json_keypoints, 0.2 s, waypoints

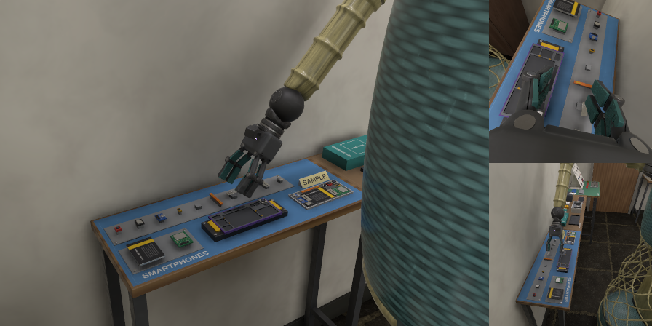R 619 -220 74, 19 60 -77, 95 -31 0, 70. Camera -2 550 636, 54 -70 -46, -78 -62 2
{"arm": {"points": [595.7, -292.4, 166.5, 576.3, -206.4, 73.6, 661.6, -234.1, 73.5]}}

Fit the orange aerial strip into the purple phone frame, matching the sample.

{"arm": {"points": [633.5, -272.5, 158.2, 614.6, -186.5, 65.1, 699.9, -214.3, 65.3]}}
